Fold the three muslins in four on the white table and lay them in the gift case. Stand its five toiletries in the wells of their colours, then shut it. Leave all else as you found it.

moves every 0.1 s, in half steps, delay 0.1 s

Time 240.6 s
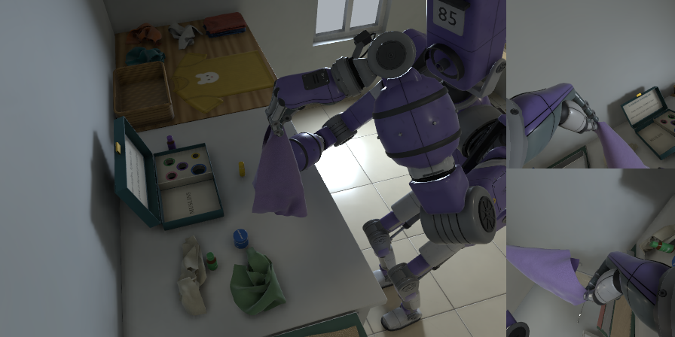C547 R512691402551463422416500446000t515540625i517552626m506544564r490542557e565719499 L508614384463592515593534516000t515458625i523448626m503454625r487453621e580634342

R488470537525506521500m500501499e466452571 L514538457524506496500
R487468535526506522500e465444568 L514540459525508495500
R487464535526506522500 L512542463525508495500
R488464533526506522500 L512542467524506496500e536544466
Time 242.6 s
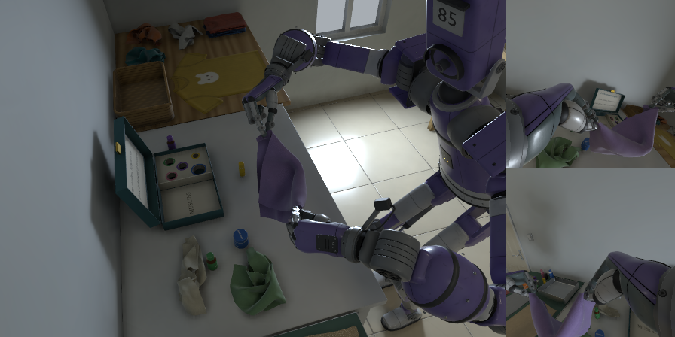C547 R501649420508571431410475464000t515540625i517552626m506545563r490543556e542657525 L518666369478548585597507521000t514458625i523448626m503454625r487453621e617683323

R496462495524518518500 L499546513519498500500
R497464493524516518500 L498542518519498500500
R497464493525516516500 L496542524517498499500
R497464493525518516500 L495542526517498499500
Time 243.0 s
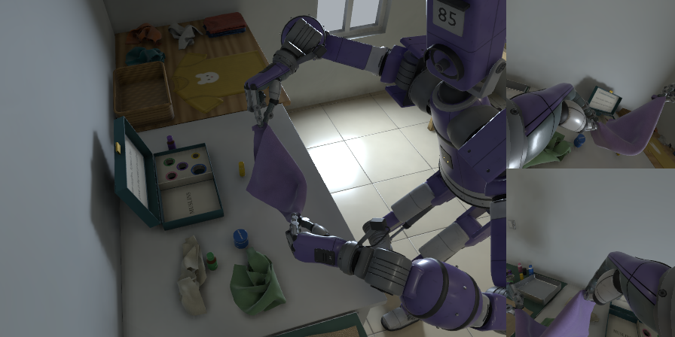C547 R500642419490583445410469470000t515540625i517552626m506545563r490543556e539647518 L518675372476535591597504524000t514458625i523448626m503454625r487453621e621691325

R497466493525518516500 L495538526519498500500
R496470495522516517500 L495534526518498502500
R498482496512510510500 L496520517509498501500
hold
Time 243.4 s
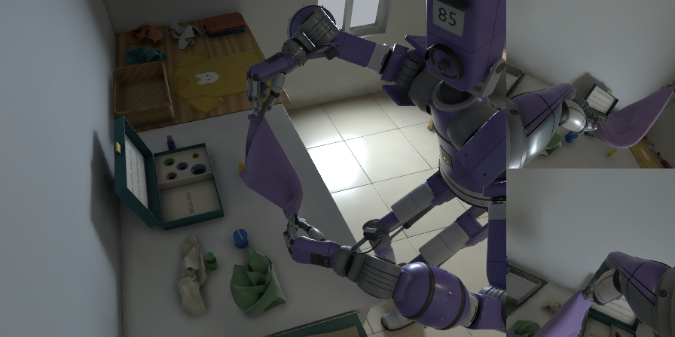C547 R498634419473589463410463475000t515540625i517552626m506545563r490543556e538637510 L517683378475522594597501525000t514458625i523448626m503454625r487453621e623699329

hold
hold
hold
hold
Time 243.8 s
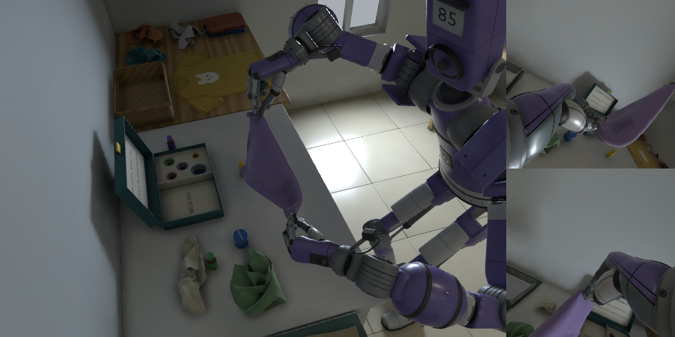C547 R498634419472589465410462476000t515540625i517552626m506545563r490543556e538635509 L516684379475521594597501526000t514458625i523448626m503454625r487453621e623699330

hold
hold
hold
hold
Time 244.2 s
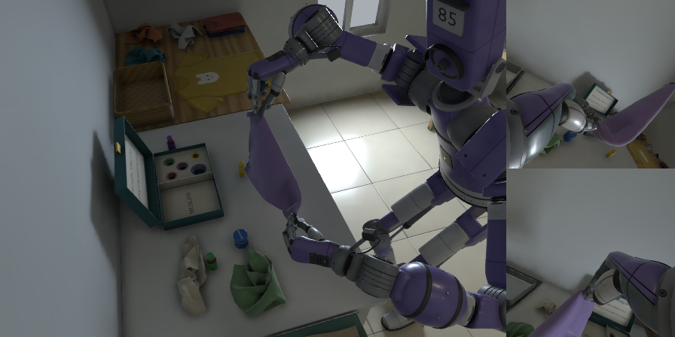C547 R498634419472589465411462476000t515540625i517552626m506545563r490543556e538636509 L517684379475521594597501526000t514458625i523448626m503454625r487453621e623699330

hold
hold
hold
hold
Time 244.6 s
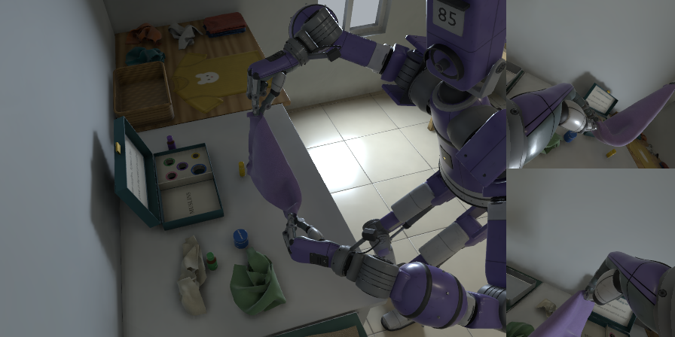C547 R498634419472589465411462476000t515540625i517552626m506545563r490543556e538636509 L517684379475521594597501526000t514458625i523448626m503454625r487453621e623699330

hold
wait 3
Lt502487496i498509497
Lt501494498i498501500m501502498r500501500
Lt500515502i500480503m502509485r502508492
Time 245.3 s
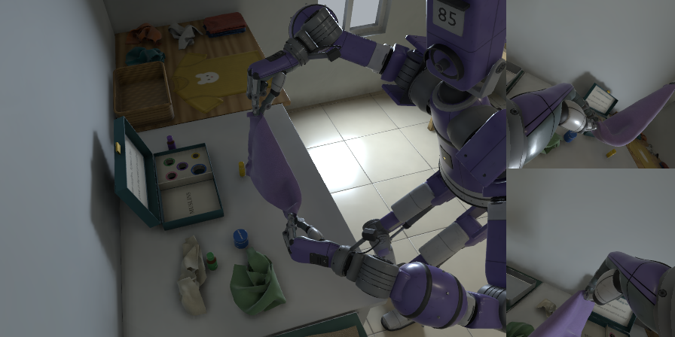C547 R498634419472589465410462476000t515540625i517552626m506545563r490543556e538636509 L517684379475521594597501526000t514457625i523448626m503454625r487453621e623699330

Lt499531503i496462502m503510466r504515472
Lt498541500i495453497m502503458r504508455
Lt499537496i495469496m501494468r500498460
Lt501526495i496481495m500493485r498492476
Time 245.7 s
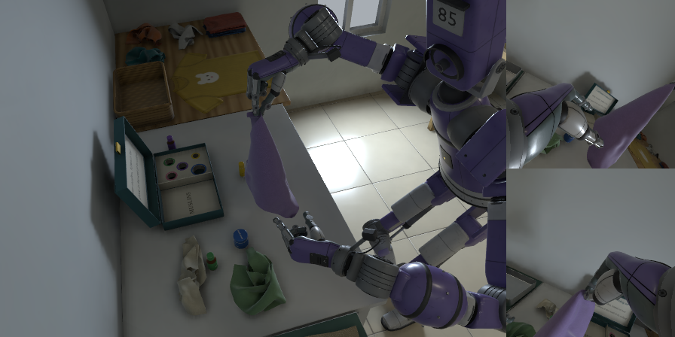C547 R498634419472589465411462476000t515540625i517552626m506545563r490543556e538636509 L517684379475521594597501526042t514492627i518407628m507462584r492467581e623699330

hold
Lm500498499
hold
Lt500501500
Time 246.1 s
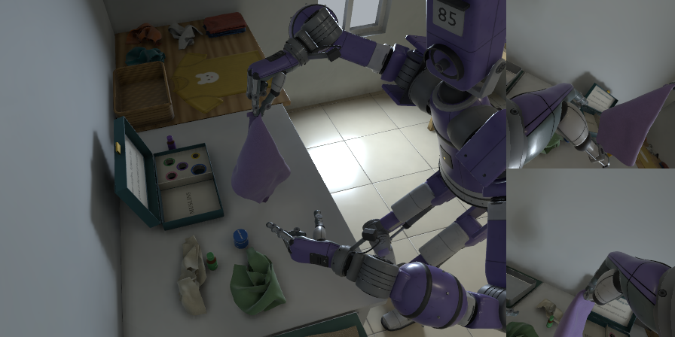C547 R498634419472589465410462476000t515540625i517552626m506545563r490543556e538636509 L517684379475521594597501526071t515512623i515394624m507457575r490460566e623699330

hold
hold
hold
hold
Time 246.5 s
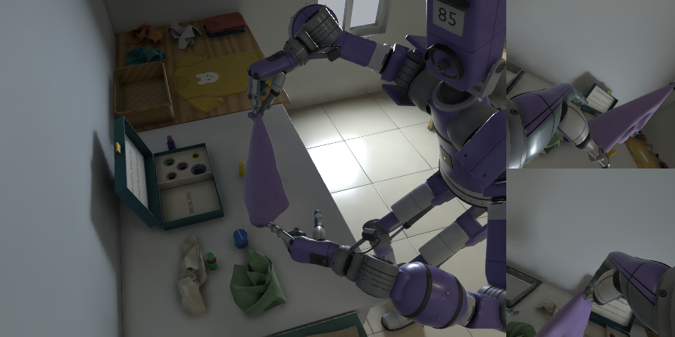C547 R498634418472589465410462476000t515540625i517552626m506545563r490543556e538636509 L517684379475521594597501526072t515512623i515394624m507456575r490460566e623699330

Lt500497501i500503501
Lt500491502i500509502
Lt500489501i500511501
Lt500489500i500512500
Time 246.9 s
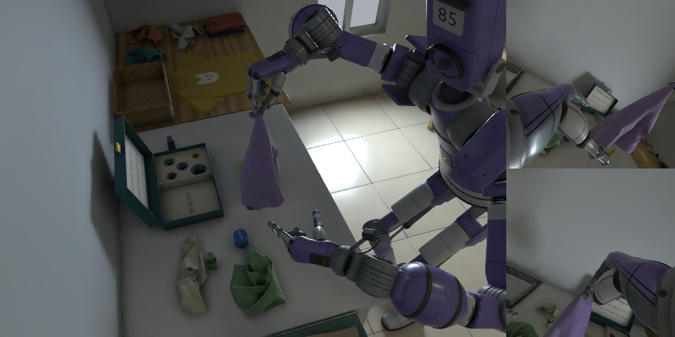C547 R498634418472589465411462476000t515540625i517552626m506545563r490543556e538636509 L517684379475521594597501526062t515506625i515401625m507456575r490460566e623699330

Lt500490500i500512500
Lt500489500i500513500
Lt500488500i500513500
Lt500489500i500505500
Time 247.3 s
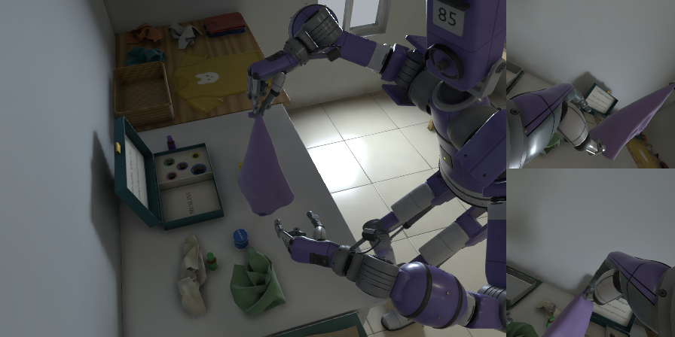C547 R498634418472589465410462476000t515540625i517552626m506545563r490543556e538636509 L517684379475521594597501526040t515492625i515418625m507456575r490460566e623699330

Lt500492500i500505500
Lt500499500i500504500m500500499r500500499
Lt500496499i500510499m500500497r500500497
Lt500498500i500501500m499500500r500499500
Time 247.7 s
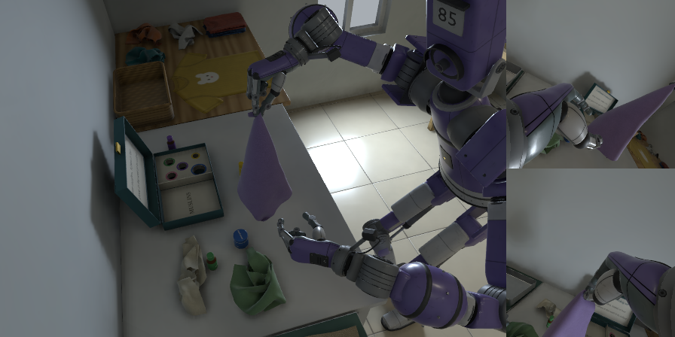C547 R498634419472589465411462476000t515540625i517552626m506545563r490543556e538636509 L517684379475521594597501526028t515484625i515425625m507456574r490460566e623699330

Lt500496500i500502500m499500500r500500501
Lt499500500i500496500m500500501
Lt500501500m500500501
Lt500501500
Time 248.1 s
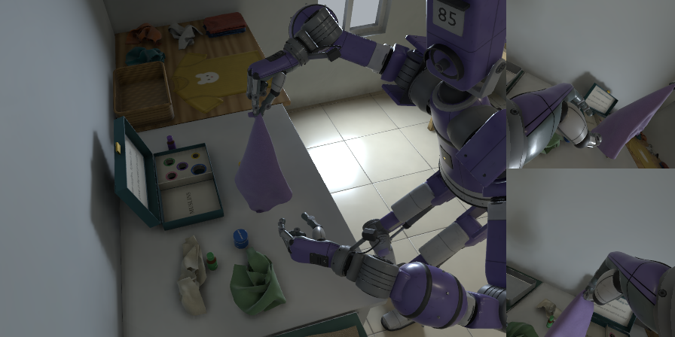C547 R498634419472589465410462476000t515540625i517552626m506545563r490543556e538636509 L517684379475521594597501526025t515481624i515426625m506456574r490460566e623699330

hold
hold
hold
hold
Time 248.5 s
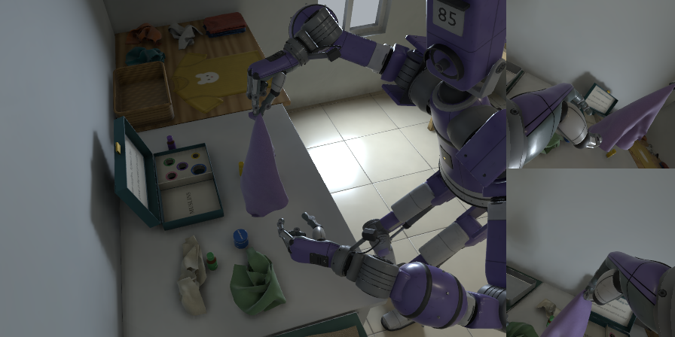C547 R498634419472589465410462476000t515540625i517552626m506545563r490543556e538636509 L517684379475521594597501526026t515481624i515425625m506456574r490460566e623699330

hold
hold
hold
hold
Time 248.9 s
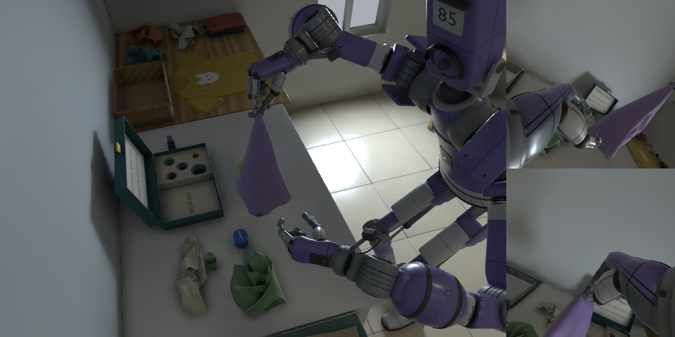C547 R498634419472589465410462476000t515540625i517552626m506545563r490543556e538636509 L517684379475521594597501526026t515481624i515425625m506456574r490460566e623699330

hold
hold
hold
hold
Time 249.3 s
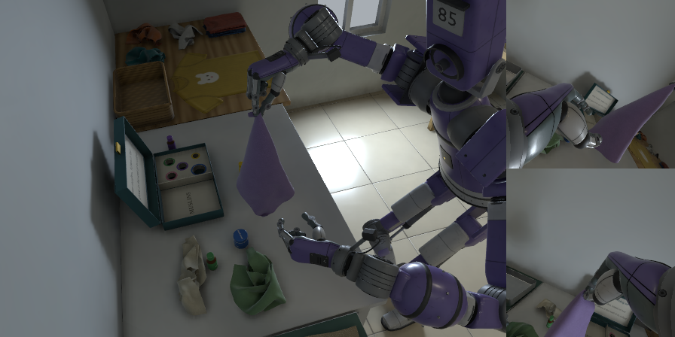C547 R498634419472589465410462476000t515540625i517552626m506545563r490543556e538636509 L517684379475521594597501526026t515481624i515425625m506456574r490460566e623699330

hold
hold
hold
hold
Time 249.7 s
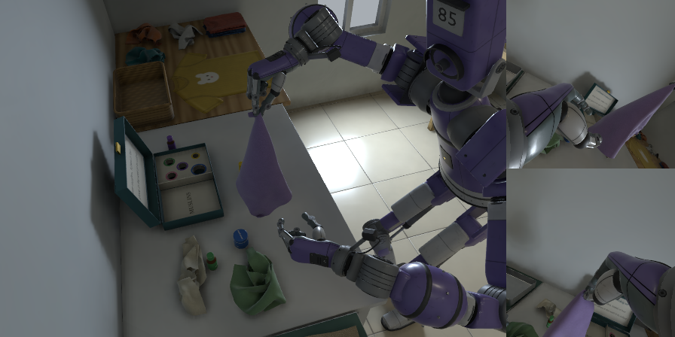C547 R498634419472589465411462476000t515540625i517552626m506545563r490543556e538636509 L517684379475521594597501526026t515481624i515425625m506456574r490460566e623699330

hold
hold
hold
hold
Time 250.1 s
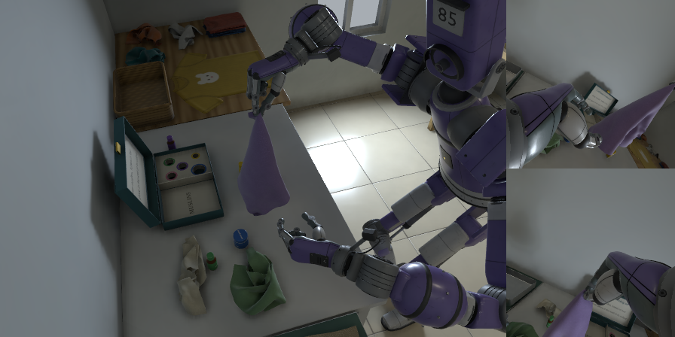C547 R498634419472589465411462476000t515540625i517552626m506545563r490543556e538636509 L517684379475521594597501526026t515481624i515425625m506456574r490460566e623699330

hold
hold
hold
hold
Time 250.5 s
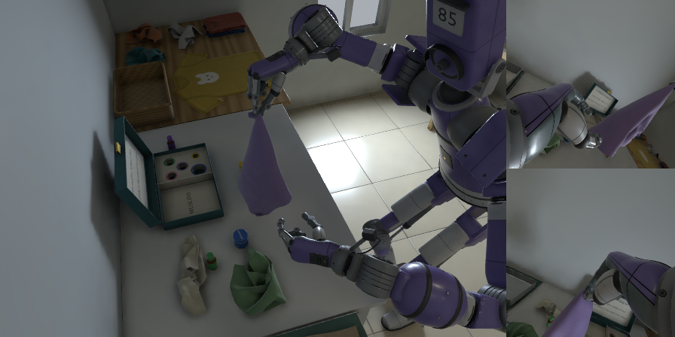C547 R498634418472589465411462476000t515540625i517552626m506545563r490543556e538636509 L517684379475521594597501526026t515481624i515425625m506456574r490460566e623699330

hold
hold
hold
hold
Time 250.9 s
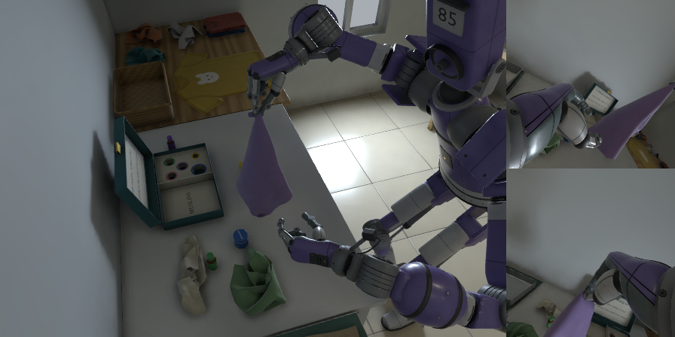C547 R498634418472589465411462476000t515540625i517552626m506545563r490543556e538636509 L517684379475521594597501526026t515481624i515425625m506456574r490460566e623699330

hold
hold
hold
hold
hold
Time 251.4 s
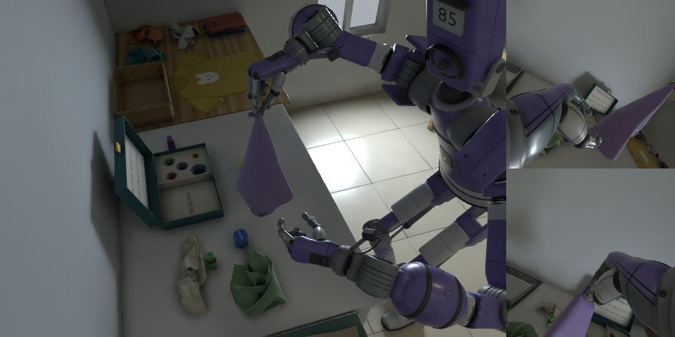C547 R498634418472589465411462476000t515540625i517552626m506545563r490543556e538636509 L517684379475521594597501526026t515481624i515425625m506456574r490460566e623699330

hold
hold
hold
hold
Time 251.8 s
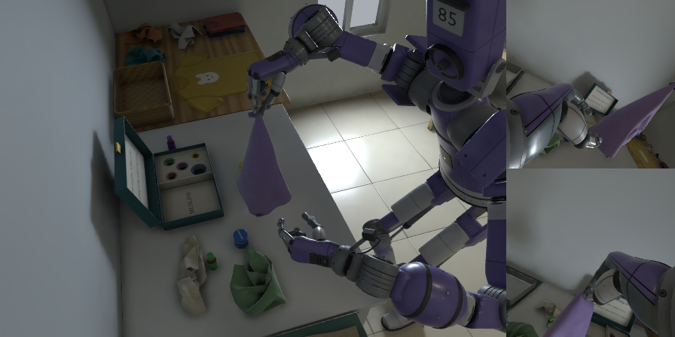C547 R498634418472589465411462476000t515540625i517552626m506545563r490543556e538636509 L517684379475521594597501526026t515481624i515425625m506456574r490460566e623699330

hold
hold
hold
hold
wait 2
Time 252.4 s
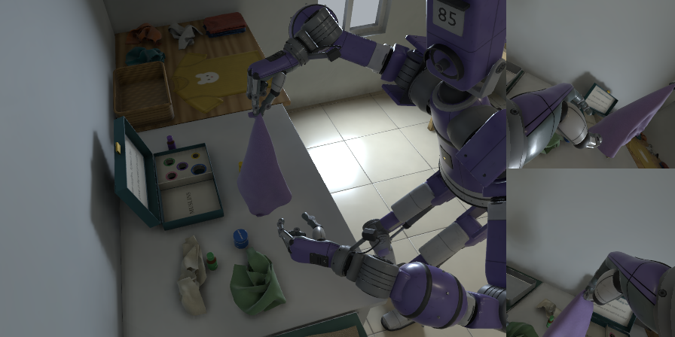C547 R498634418472589465411462476000t515540625i517552626m506545563r490543556e538636509 L517684379475521594597501526026t515481624i515425625m506456574r490460566e623699330

hold
hold
hold
hold
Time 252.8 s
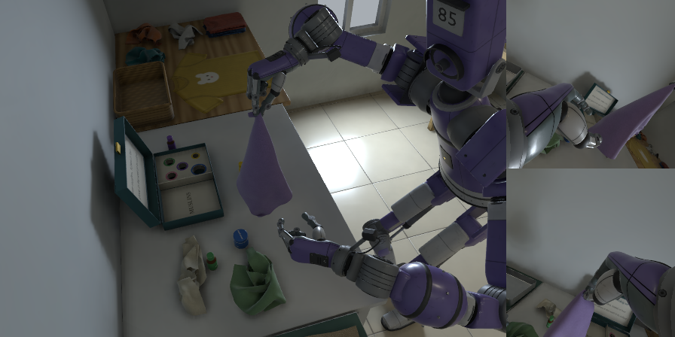C547 R498634419472589465411462476000t515540625i517552626m506545563r490543556e538636509 L517684379475521594597501526026t515481624i515425625m506456574r490460566e623699330

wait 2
R503500502502490501500 L497500493500504500500
R506500502502480501500e506502520 L495500490498508499500
R508500503502478501500 L495500490498510499500
R508500503502478501500 L495500490497510501500
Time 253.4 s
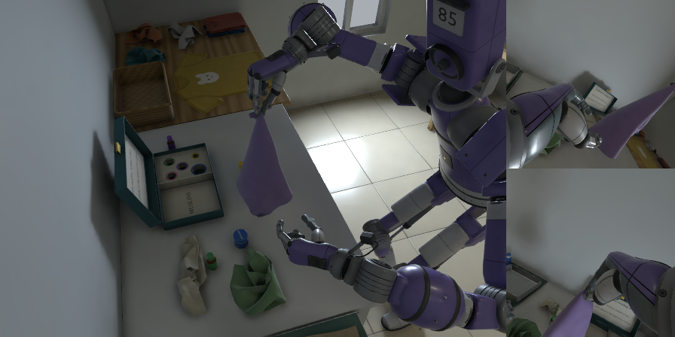C547 R499634419474589463413462468000t515540625i517552626m506545563r490543556e538636511 L516684377478522595598500522026t515481624i515425625m506456574r490460566e621699330

R509500501502478501500 L496500488497508501500
R509500501502478501500 L495498490498508499500
R509500501503478502500 L495498490498510499500
R509500501502478504500 L495498490497510501500
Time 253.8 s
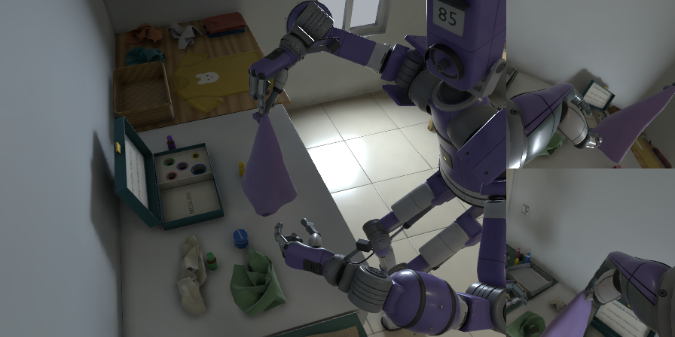C547 R501634419480590461421462453000t515540625i517552626m506545563r490543556e539638514 L515684375485523596599500515026t515481624i515425625m506456574r490460566e618699331

R509500501501478503500 L495498490497508501500
R509500501502478501500 L494498491497510501500
R509498501502476501500 L495500492496510500500
R509500501502478501500 L495498492497508498500
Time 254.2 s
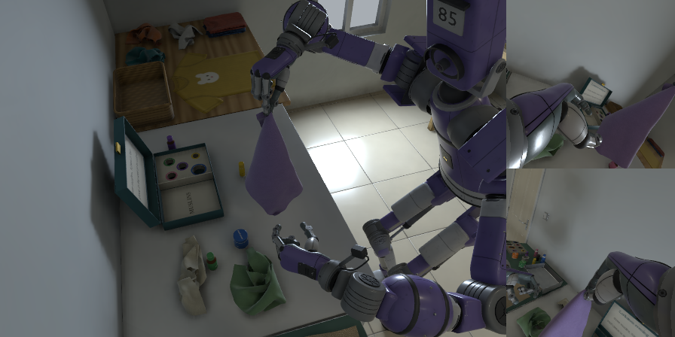C547 R503633419484590460431461440000t514540625i517552626m506545563r490543556e539640516 L514684373492525596600501508026t515481624i515425625m506456574r490460566e613698332

R509502501502478501500 L495498492498508499500
R511500502502478501500 L494498494497510501500
R512500500502478501500 L494498494497510501500
R510500499502478501500 L494498494497510501500
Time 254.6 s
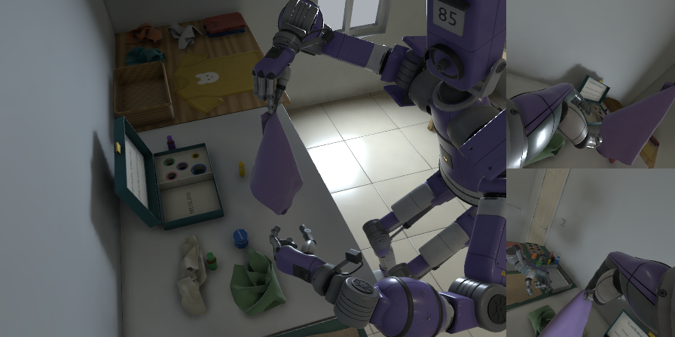C547 R506634419490591459442461428000t514540625i517552626m506545563r490543556e539643517 L514683371499527596600501501026t515481624i515425625m506456574r490460566e609697332

R510500499502478501500 L496498495497510501500
R512500500503478502500 L495498497498508499500
R512500500503476502500 L495498497497508498500
R509500501502478501500 L495498497496510500500
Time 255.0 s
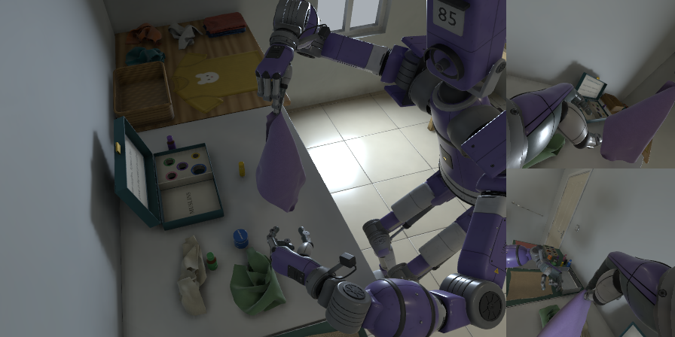C547 R509634419496591459456462419000t514540625i517552626m506545563r490543556e538644516 L513683370506529596600500494026t515481624i515425625m506456574r490460566e604695333

R509500501502478501500 L494498498497510501500
R512500500501478503500 L496498500497510501500
R512500500501478503500 L496498500497510501500
R512500500501478503500e497500493 L496498500497508501500
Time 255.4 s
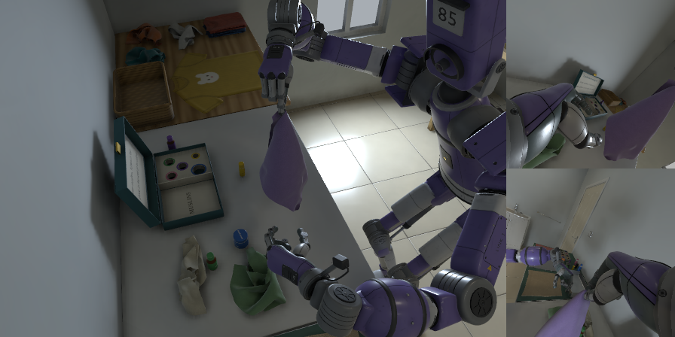C547 R511634420501592460471462412000t514541624i517552626m506545563r490543556e537646514 L512683370513531594599500486026t515481624i515425625m506456574r490460566e599693334

R512500500501478503500 L496498500497508501500
R512500500501478503500 L496498500497510501500
R512500500501478503500 L494498501497510501500
R513500499501478503500 L494498501497510501500
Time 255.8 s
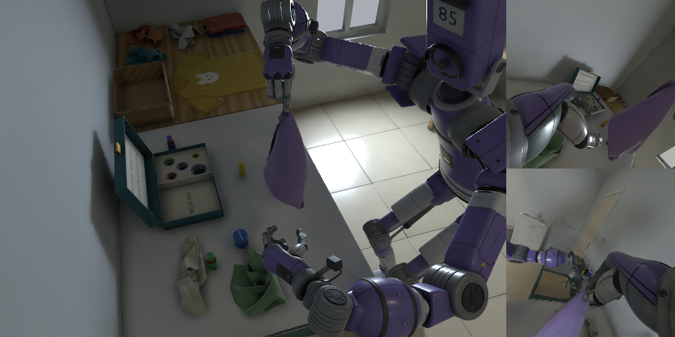C547 R514634420506592461488462408000t514541624i517552626m506545563r490543556e536647512 L511682370520533592598501479026t515481624i515425625m506456574r490460566e595690336

R514500500501478503500 L494496501497510501500
R514500500501478503500 L494496501497510501500
R513500501501478503500 L496498502497510501500
R513500501501478503500 L496498502496508502500
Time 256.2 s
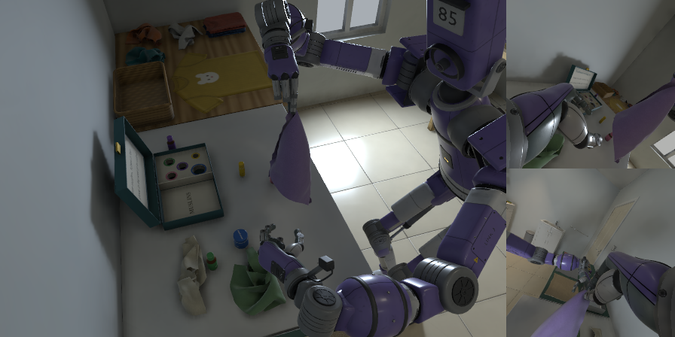C547 R517634420510592462504462408000t514541624i517552626m506545563r490543556e535648508 L510682370527535590596500471026t515481624i515425625m506456574r490460566e590687338

R513500499501478503500 L494496501496508502500
R516500498501478503500 L493498503497510501500
R516500498501478503500 L495498504497510501500
R514500500501478503500 L495496504497510501500
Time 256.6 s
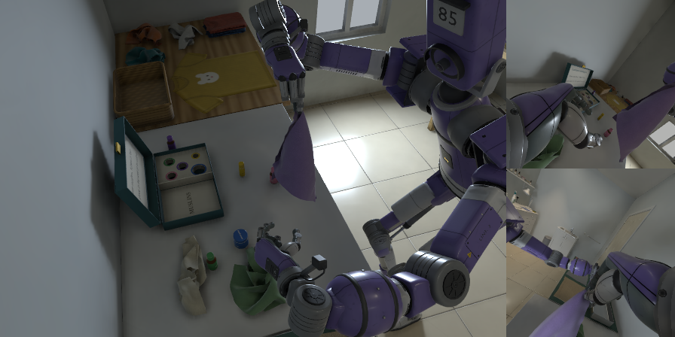C547 R521634420514592465520462410000t514541624i517552626m506545563r490543556e534648504 L509681370532537587594501465026t515481624i515425625m506456574r490460566e585683340

R514500500501476503500 L495496504497510501500
R514500500501478503500 L495496504497510501500
R516500498501478503500 L494496506497510501500
R514500500501478503500 L494496506497508501500
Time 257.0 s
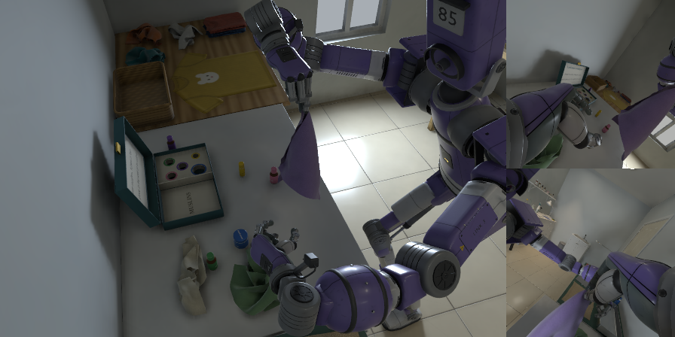C547 R524634420518593468536463414000t514541624i517552626m506545563r490543556e533648500 L509681371539539584591500458026t515481624i515425625m506456574r490460566e580679343

R514498500501478503500e499492483 L496496507497508501500
R517500499501478503500e500490486 L497496505496510502500
R517500499501478503500 L496496507497510501500
R517500499501478503500 L495496508499510502500
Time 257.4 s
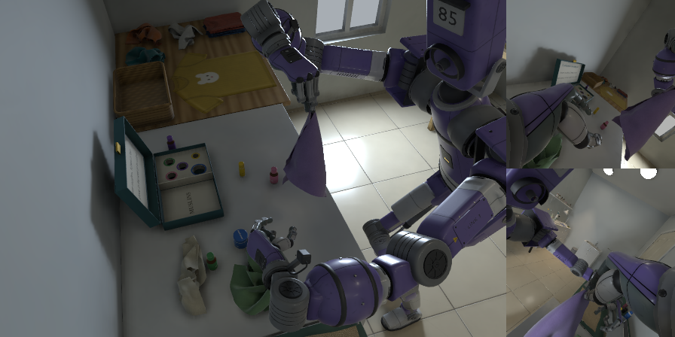C547 R528633420521593471551464422000t514541624i517552626m506545563r490543556e533647496 L508680372544541580588501452026t515481624i515425625m506456574r490460566e575674346

R516500498501478503500 L495498508497510501500
R516500498501480503500 L496496507497510501500
R510500499500486500500 L498496506
hold
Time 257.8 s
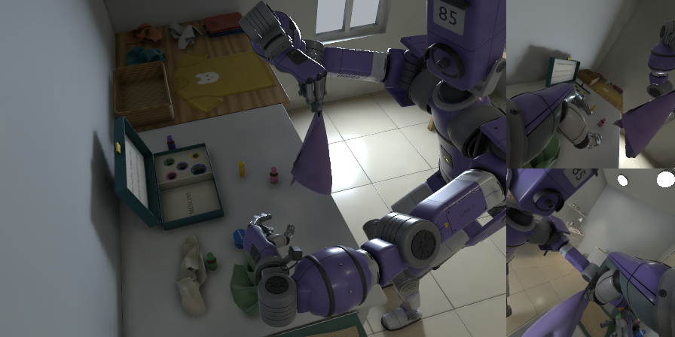C547 R531634420523594475564466431000t514541624i517552626m506545563r490543556e532646491 L507679374549542576584500445026t515481624i515425625m506456574r490460566e570665352

R500500500500500500500
hold
hold
hold
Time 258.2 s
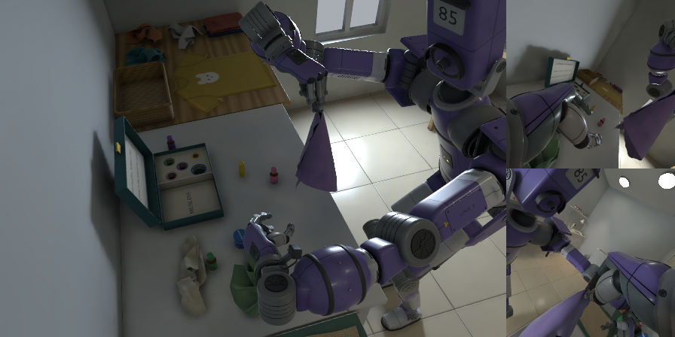C547 R531634420524594475564465431000t514541624i517552626m506545563r490543556e532646490 L507679374549542576584500445026t515481624i515425625m506456574r490460566e569665352

hold
hold
hold
hold
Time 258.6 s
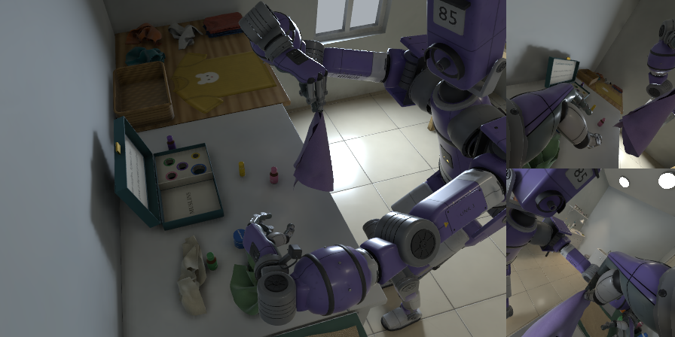C547 R531634420524594475564465431000t514541624i517552626m506545563r490543556e532646490 L507679374549542576584500445026t515481624i515425625m506456574r490460566e569665352

hold
hold
hold
hold
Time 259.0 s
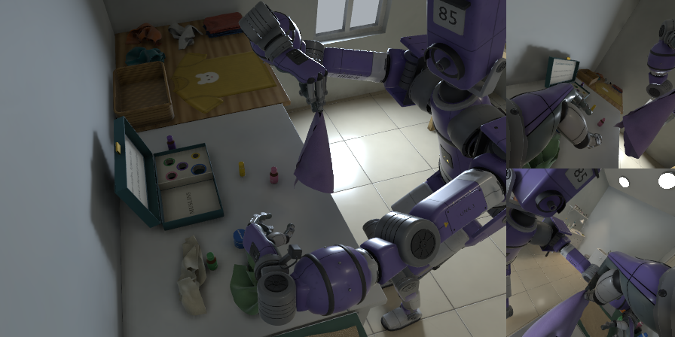C547 R531634420524594475564465431000t514541624i517552626m506545563r490543556e532646490 L507679374549542576584500445026t515481624i515425625m506456574r490460566e569665352

hold
hold
hold
hold
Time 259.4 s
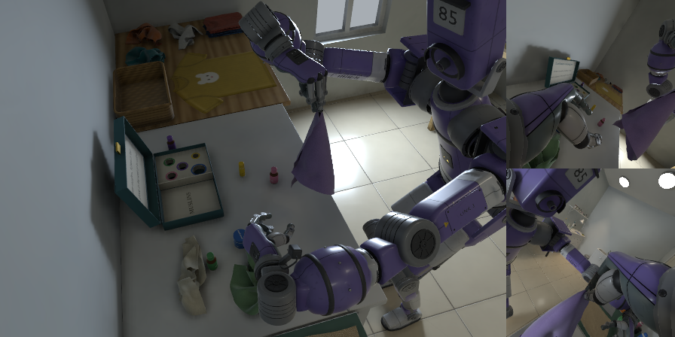C547 R531634420524594475564465431000t514541624i517552626m506545563r490543556e532646490 L507679374549542576584500445026t515481624i515425625m506456574r490460566e569665352

hold
hold
hold
hold
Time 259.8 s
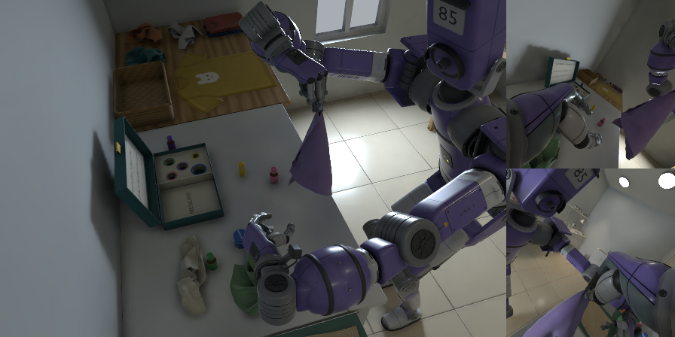C547 R531634420524594475564465431000t514541624i517552626m506545563r490543556e532646490 L507679374549542576584500445026t515481624i515425625m506456574r490460566e569665352

hold
hold
hold
hold
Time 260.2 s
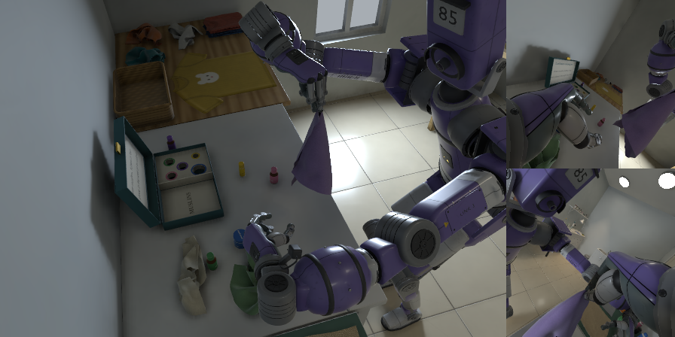C547 R531634420524594475564465431000t514541624i517552626m506545563r490543556e532646490 L507679374549542576584500445026t515481624i515425625m506456574r490460566e569665352

hold
hold
hold
hold
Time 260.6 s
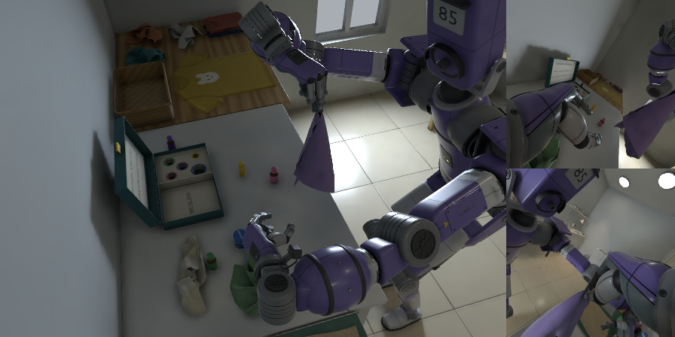C547 R531634420524594475564465431000t514541624i517552626m506545563r490543556e532646490 L507679374549542576584500445026t515481624i515425625m506456574r490460566e569665352

hold
hold
hold
hold
